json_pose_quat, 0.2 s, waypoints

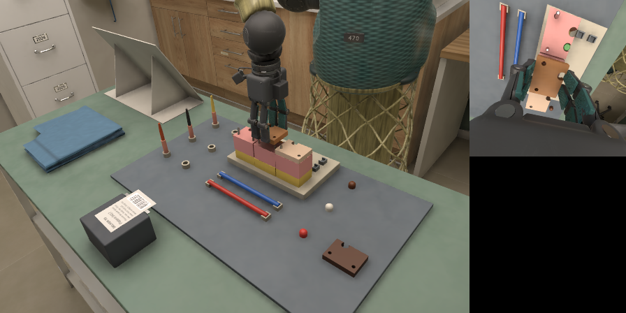R 645 -97 150, 0 0 -100, -96 30 0, 54. Base. Camera 1342 215 618, -70 -42 -58, -45 89 -10
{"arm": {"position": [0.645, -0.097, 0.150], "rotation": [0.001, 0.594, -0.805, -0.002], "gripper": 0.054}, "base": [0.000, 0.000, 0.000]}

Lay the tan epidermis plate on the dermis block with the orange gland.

{"arm": {"position": [0.645, -0.097, 0.143], "gripper": 0.044}}
